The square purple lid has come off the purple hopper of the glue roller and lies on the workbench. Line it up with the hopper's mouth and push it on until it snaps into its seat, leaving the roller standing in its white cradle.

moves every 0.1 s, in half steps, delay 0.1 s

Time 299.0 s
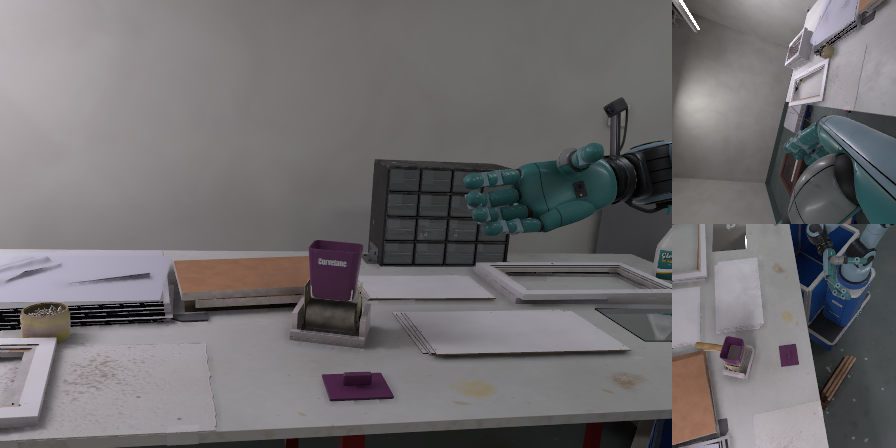C512 R558519423451483415417539540114t518487647i525624648m505625649r485625645l467623622e675489374

hold
Rm500498500
Ri497500500m500477498r500488501l500497501
Ri495500500m500448482r500451492l502474508
Ri494500499m502435454r502430465l507437495
Rm503453449r503440437l509428462
Rm502480463r503471444l505454445
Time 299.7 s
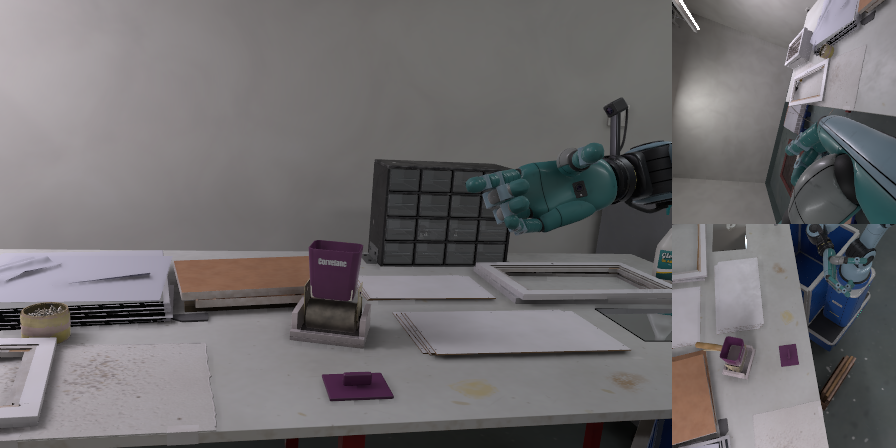C512 R558519423451483415417539540086t518487647i520621649m506562618r486563624l471576627e675489374

Rm501495485r501494469l502486455
Rm500498492l500502483
Ri499501500m500500494r500500498l501500493
R497508507502502499500t500503501i499498500m500500496l501500497
R490520517505504497500t500507501i499494500r500500499
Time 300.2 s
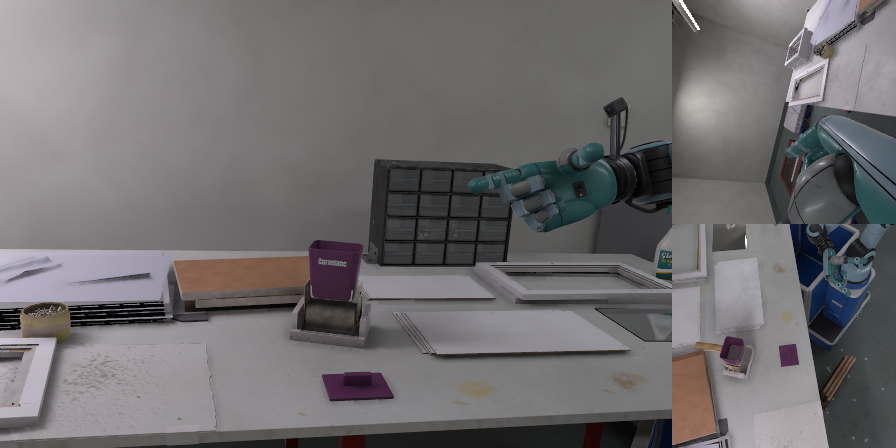C512 R558519423451483415417539540081t518487647i518619649m507552589r488547579l475546572e675489374

R481540532511508495500t500510501i500491500
R470558549517510493500t500511500i500490499
R464572565526516492500t500511500i500490500
R459582579533520492500t500511500i500490500
R457584582538524491500t500511500i500490500
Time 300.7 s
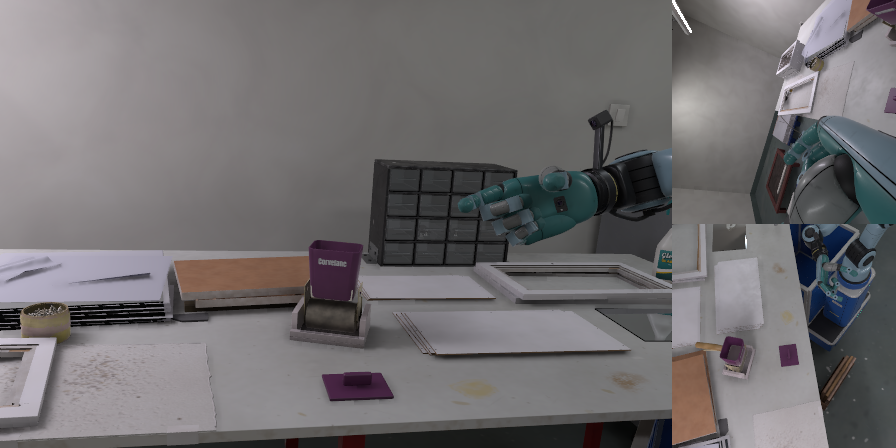C512 R553529431445493417422538549058t518502648i518605649m507552588r488547579l475546571e671488379

R457582582539528490500t500511500i500489500
R458580581541530489500t500511500i500489500
R459578579541530489500t500510500i500495500
R461576577540532487500t500510500i500495500
R460576576539532486500t500502499i500494499
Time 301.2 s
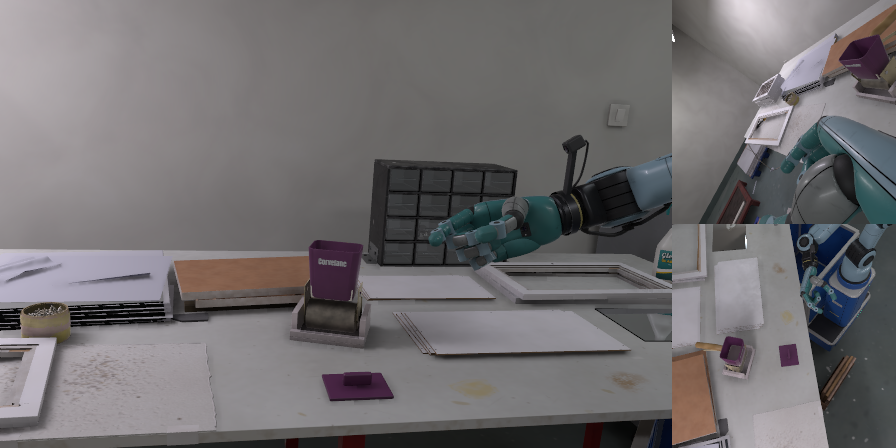C512 R544546448431518430434526571034t518519648i518591649m507552588r488547579l475546571e666488387

R460578573536534483500t501513498i502481497m500500497r500501497l500501498
R458578574535534481500t499500500i500498500m500501500r500501500l500500499
R458582570533534478500t500501500i500501500m500500501l501500500
R456584571532534476500i499509501m500500502r500500502l500499501
R454590567530534473500l500500501
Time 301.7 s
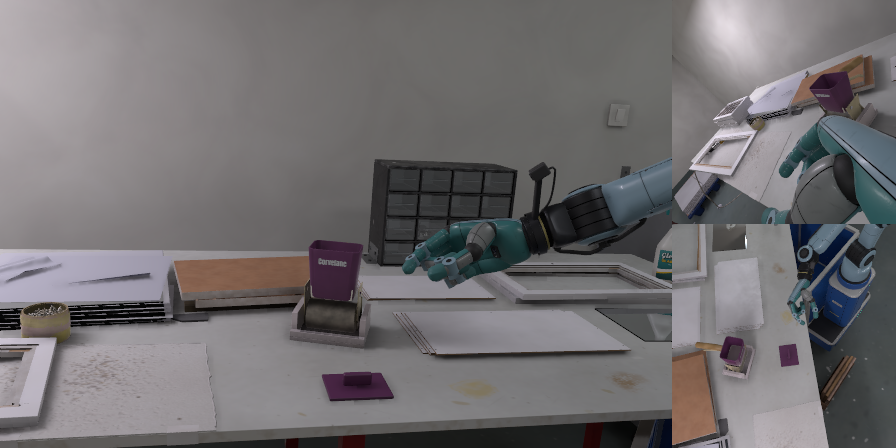C512 R536563464423542453454514588026t518524648i518584649m507552588r488548578l475547570e662489393

R451596567528534469500
R449604564526532468500t500500501
R447612558525530469500
R449612546521524471500
R455610533518520476500
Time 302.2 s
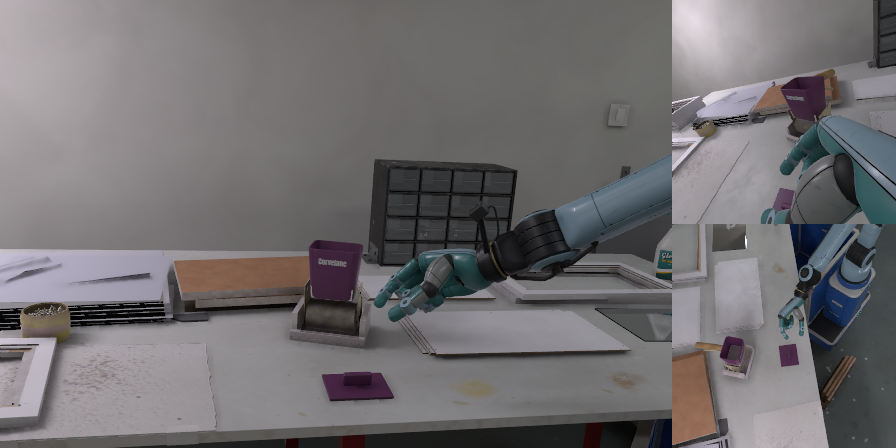C512 R526584479426564478475504597028t518524648i518587649m507552588r488548579l474546571e652494401

R462598523513514484500
R470584513506508491500
R478564507
R484546501
R490528500
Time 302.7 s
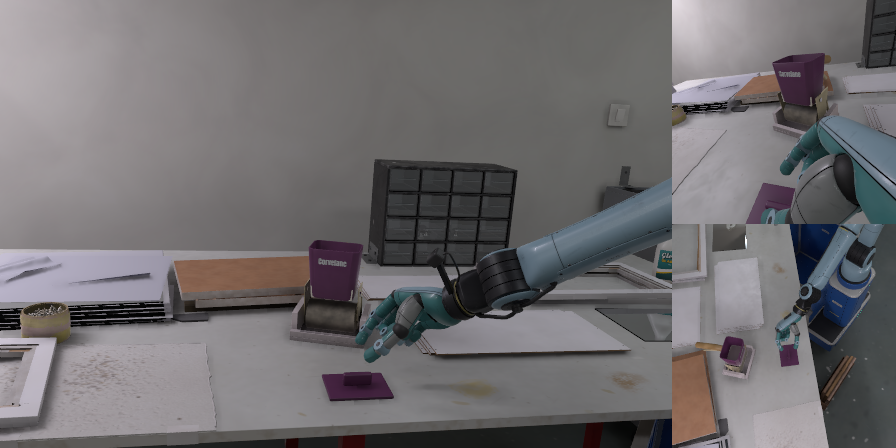C512 R520602483432572487481500598027t518524648i518587649m507552588r488548579l474546571e644510406

hold
hold
hold
R500502500t500502500i500501501
R499510498t500505500i500498501
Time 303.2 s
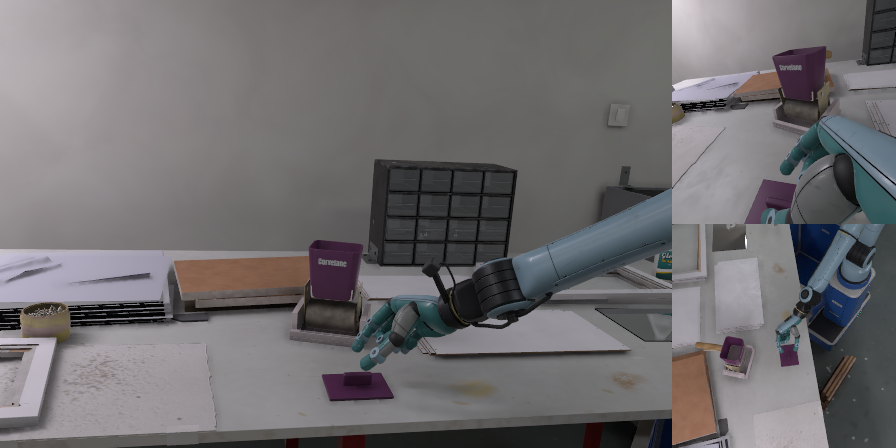C512 R519605483432572487482500598027t518524648i518587649m507552588r488548579l474546571e644514406

R497520499502500499500t500506499i500496500
R496532498t500506500i500494500
R496540501t500505500i500494500
R497542499i500495500
R497536499t500504500i500494500
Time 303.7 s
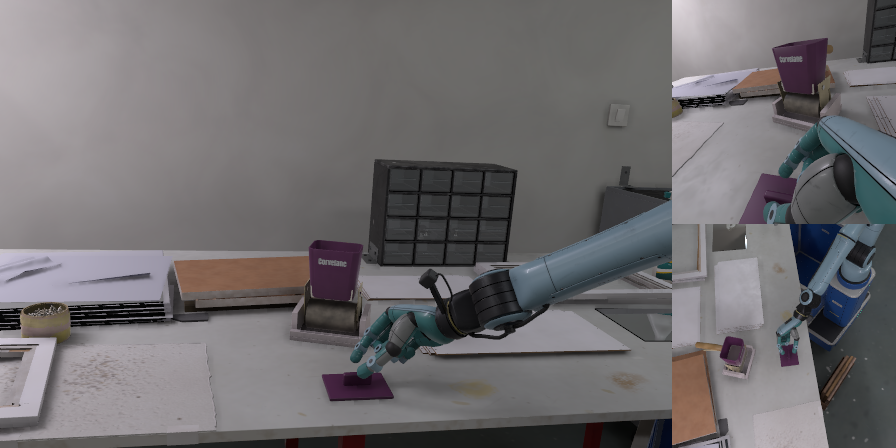C512 R518610483432572488482500598017t518532648i518582650m507552588r488548579l474546571e643518406

R499528498t500505500i500494500
R500518500i500494500
R500512500t500505500i500493500
Rt499505500i500493500
R500502500t499505500i500493500
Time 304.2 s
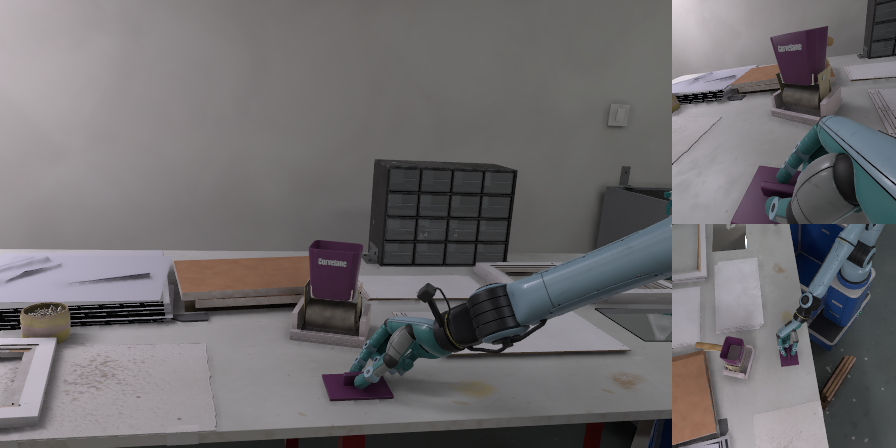C512 R518615483432572488482500598006t518538648i519573650m507552588r488548579l474546571e643524406

Rt500505500i501493500
Rt500505500i501493500
Rt501504498i501494498r500500499
Rt501510496i502489495m500500497r500500497l501500497
Rt502517494i503484493m500500496r500500496
